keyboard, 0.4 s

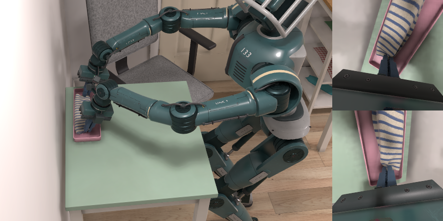R -247 1262 1422, -33 94 -11, -89 -35 -31, 3. L -218 1262 1230, -37 93 0, 88 35 31, 4. Base. Camera 1290, 4 68 73, 100 -6 0

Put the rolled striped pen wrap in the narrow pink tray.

R> a1 f1 x2 L> a1 f1 z2
